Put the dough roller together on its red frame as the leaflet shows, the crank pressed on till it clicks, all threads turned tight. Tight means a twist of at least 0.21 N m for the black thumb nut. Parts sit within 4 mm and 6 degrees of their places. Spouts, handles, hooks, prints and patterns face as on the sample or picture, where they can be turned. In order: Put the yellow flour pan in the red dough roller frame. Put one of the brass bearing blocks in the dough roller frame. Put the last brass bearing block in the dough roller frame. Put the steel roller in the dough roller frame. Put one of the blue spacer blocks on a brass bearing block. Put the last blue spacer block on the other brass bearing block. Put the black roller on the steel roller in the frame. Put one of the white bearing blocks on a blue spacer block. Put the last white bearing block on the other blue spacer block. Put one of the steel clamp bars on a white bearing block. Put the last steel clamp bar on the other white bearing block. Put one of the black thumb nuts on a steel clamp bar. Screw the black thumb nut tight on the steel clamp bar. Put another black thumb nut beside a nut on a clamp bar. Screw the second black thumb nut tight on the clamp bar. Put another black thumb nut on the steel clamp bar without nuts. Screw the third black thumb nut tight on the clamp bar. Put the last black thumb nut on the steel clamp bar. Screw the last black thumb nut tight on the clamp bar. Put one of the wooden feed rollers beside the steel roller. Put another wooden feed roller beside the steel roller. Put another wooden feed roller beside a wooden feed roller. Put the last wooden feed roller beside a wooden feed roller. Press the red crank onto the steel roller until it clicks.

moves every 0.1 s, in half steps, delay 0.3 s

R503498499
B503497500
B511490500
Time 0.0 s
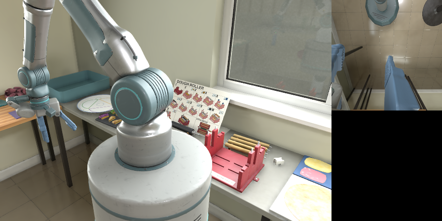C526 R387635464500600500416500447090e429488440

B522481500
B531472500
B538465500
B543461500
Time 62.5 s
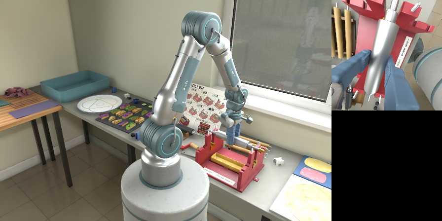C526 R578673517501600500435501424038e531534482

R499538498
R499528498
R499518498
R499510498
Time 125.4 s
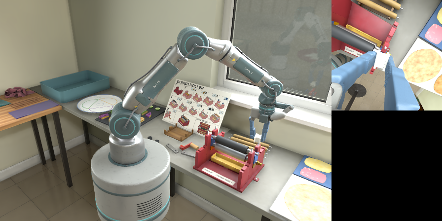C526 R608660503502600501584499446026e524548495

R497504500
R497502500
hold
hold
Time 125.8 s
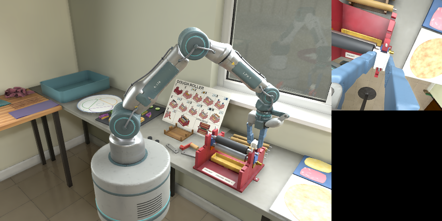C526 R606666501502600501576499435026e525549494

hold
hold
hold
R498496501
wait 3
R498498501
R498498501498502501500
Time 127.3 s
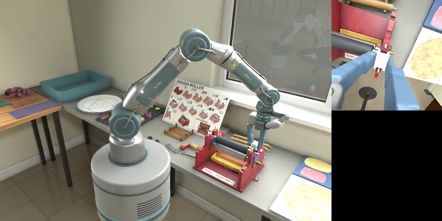C526 R606667501501600500576499435026e526550494

hold
hold
R498502501
R498510501
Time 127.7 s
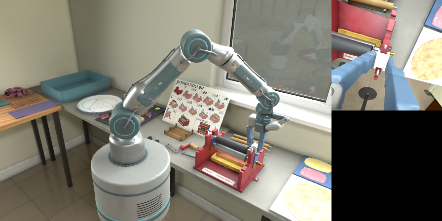C526 R606669501501600500576500435026e527551494

R498516501
R498518501500500500500
R497514503
R498508501500500500510
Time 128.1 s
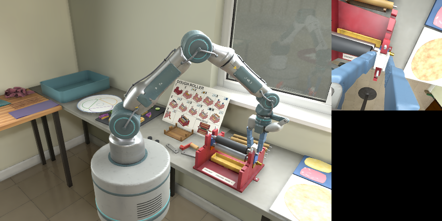C526 R606671501501600500576499435026e528551494

R498502501500500500506
R500500500
hold
hold
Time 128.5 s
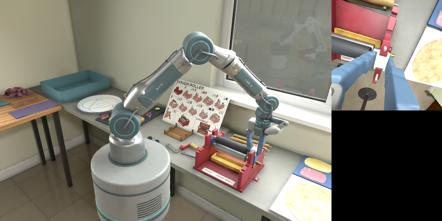C526 R607674501501600500576500435031e529553495

hold
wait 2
R496488501
R496476501
R496456501
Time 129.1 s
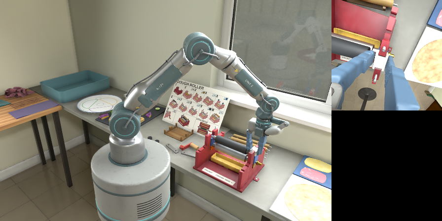C526 R607675501500600500576500435032e530553494

R496438501500498500500
R492420509500490500500
R486414520500482500500
R476426537500466497500
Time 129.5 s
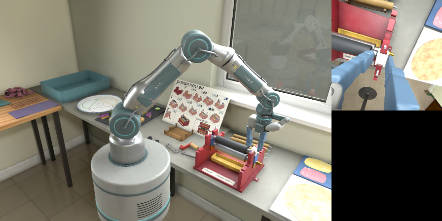C526 R606668501500600500576500435033e528551494

R466446552500450497506
R456470565501438497500
R452490575501430497500
R451502578501428497500
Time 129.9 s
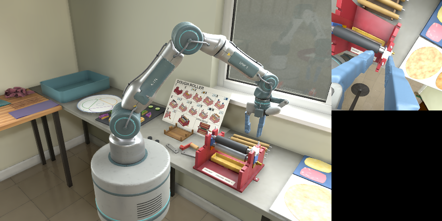C526 R603652507502600500587498451033e519544496

R450506579501426496500
R450508579502426496500
R449508578500426496500
R450508577499426494500
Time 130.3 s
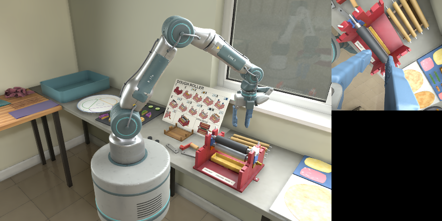C526 R593651523504600502600496502039e511539501

R450508577500426494500
R449508577498426495500
R450508577499426494500
R451508578499426493500
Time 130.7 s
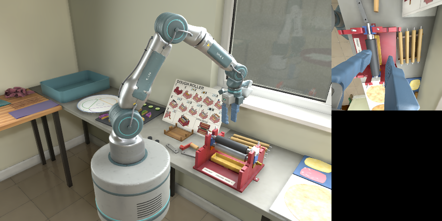C526 R582653540507600504583492555039e504537507

R450508576498426494500
R451508576496426493500
R452508576497426493500
R452508577496426493500
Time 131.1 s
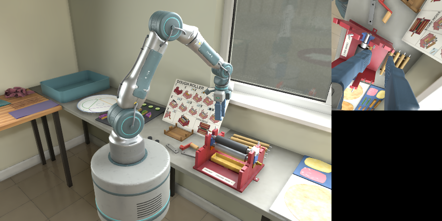C526 R571655557509599506540491591039e499536513

R452510576495428492500
R451514575497428492500
R454520572496430491500
R461526560496442492500
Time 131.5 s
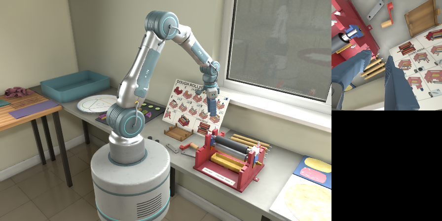C526 R561657575512599507484494599039e496536519

R470530547497454496500
R481524528499470497500
R490516512500486497500
R496508502500494500500
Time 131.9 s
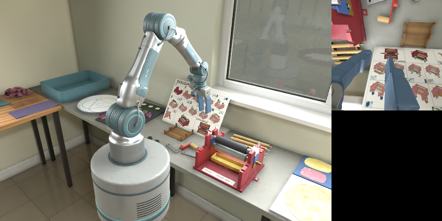C526 R552663590514599509440501580039e494538528

R499502499
R499500499
R499498499501500499500
hold
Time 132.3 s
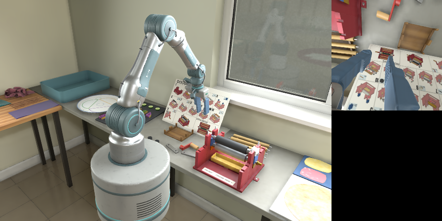C526 R550667593514599510431502573039e494540531

hold
hold
hold
R501498496
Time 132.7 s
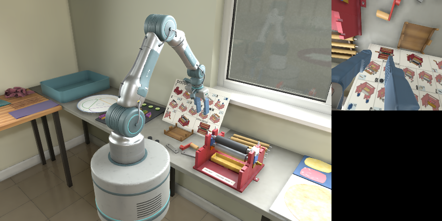C526 R550667593514598511431502573039e494540531

R503498494
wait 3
B502500500
B508502500
B516505500
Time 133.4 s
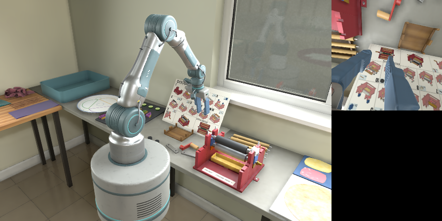C526 R550667593514598511431502573039e494540531

B526508500
B535511500
B543513500
B550515500
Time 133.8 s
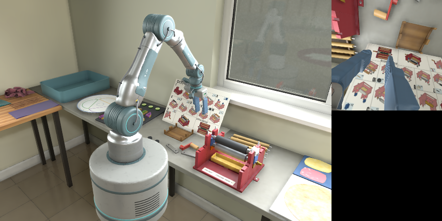C526 R547667596514598511431502573039e492540534

R499498499 B556516500
B560518500
B563519500
B565519500
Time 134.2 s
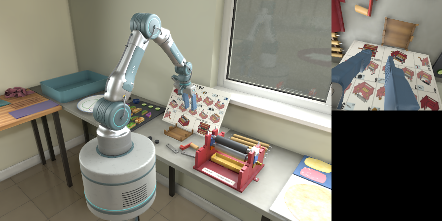C526 R531667609514598511431502573039e477540546

B566519500
B564519500
B561518500
B558517500
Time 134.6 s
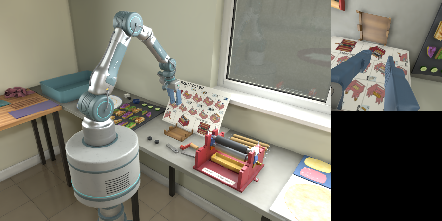C526 R509667629514598511431502573039e456540565

B553516499
B546514499
B539512500
B531509501
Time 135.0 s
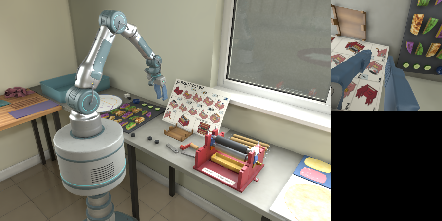C526 R488667647514598510431502573039e435540583

B522506500
B512504500
hold
hold
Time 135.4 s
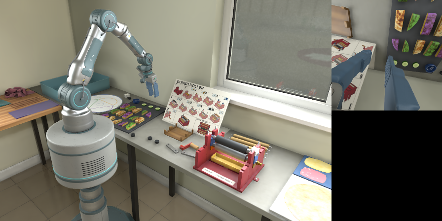C526 R476667658514598510431502573039e421540595

hold
hold
hold
hold
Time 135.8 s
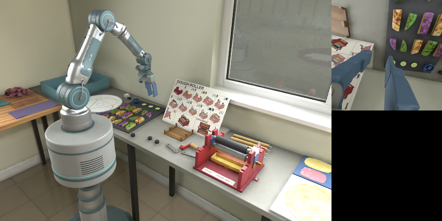C526 R475667658514598511432502573039e419540597

hold
R494500506499492499500
R486504517497480497500
R474508536497464494500
R464514553496450493500
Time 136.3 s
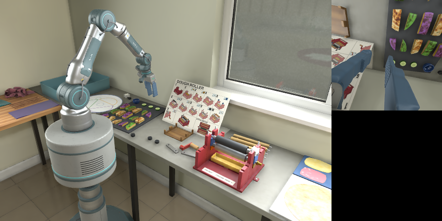C526 R474667659514598511431502573039e419540597

R455518568493438490500
R452520576491430489500
R448520579490426487500
R447520578491424488500
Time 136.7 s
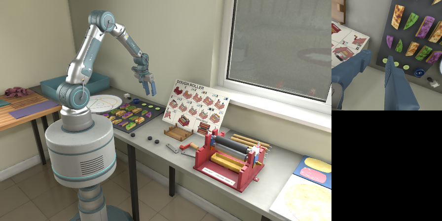C526 R469669667515598511415507553039e417542602

R448520578491424487500
R449522578491426487500
R448522578489426487500
R449520579488426487500
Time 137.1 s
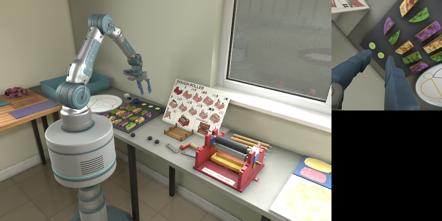C526 R458674684518598513402518500039e413547613

R446520580488426486500
R448520578488426486500
R448520579489426486500
R450520579488426484500
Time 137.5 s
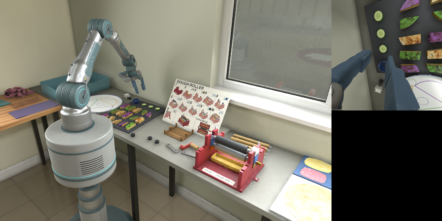C526 R447680702520597515420525445039e408555624

R448522578487426484500
R448522577486426484500
R450522577486426482500
R452524575485428483500
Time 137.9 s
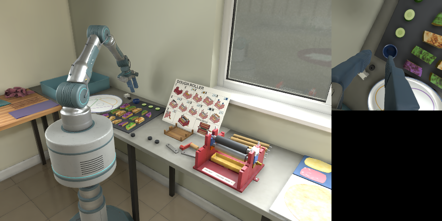C526 R435685720523596517465524409039e402565635

R456528569485430483500
R462532561487436485500
R473532545490448488500
R485530530494464490500
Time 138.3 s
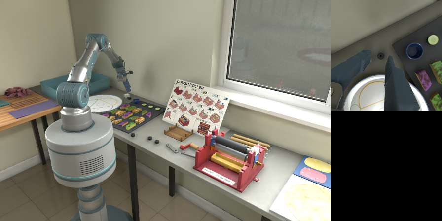C526 R424691737525595519521513403039e396579645

R495520516499480494500
R498510506
R500502500500498500500
R500502497
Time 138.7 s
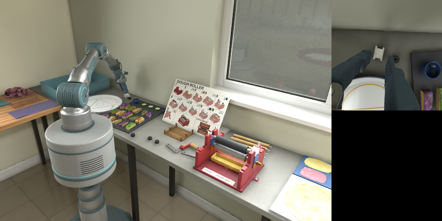C526 R418699748527594520558501418039e392592651

hold
hold
hold
hold
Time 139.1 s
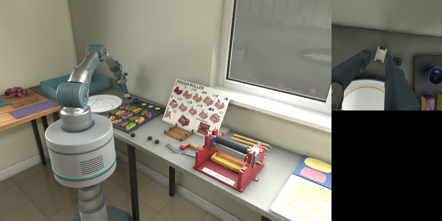C526 R418701750527594521561500421039e392594652

hold
hold
R500494497
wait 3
R498502499
R500508503
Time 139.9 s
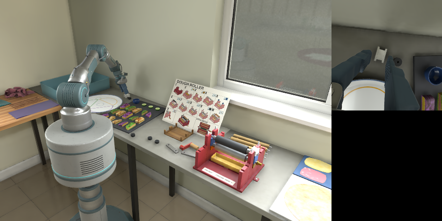C526 R418700750527594521561500421039e392594652

R502516504
R506520505
R506522505
R506520505
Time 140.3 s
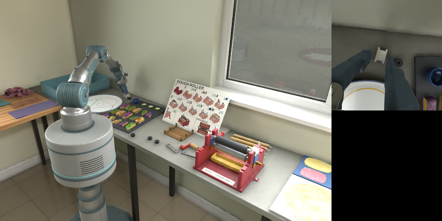C526 R418702750527594521561500421039e392596652

R503516502
R502508501501500498478
hold
R498498499
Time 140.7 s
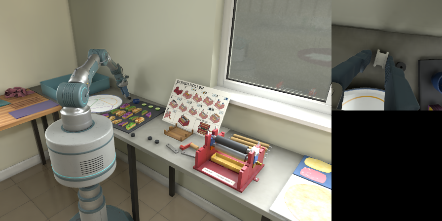C526 R419708752527594521561500421039e393602654

hold
hold
hold
hold
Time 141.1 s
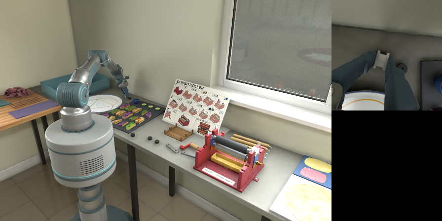C526 R419709752528594521561500421027e393603654

R500488497
R501478496
R507462485500504503500
R515452471501510506500
R526446455502516507500
R537448438501522508500
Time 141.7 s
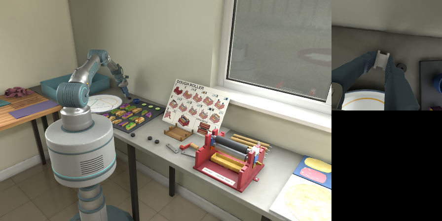C526 R419707753528594521561500421026e393602654

R546458423502528511500
R553468415503532511500
R556476410501534512500
R556478409500534511500
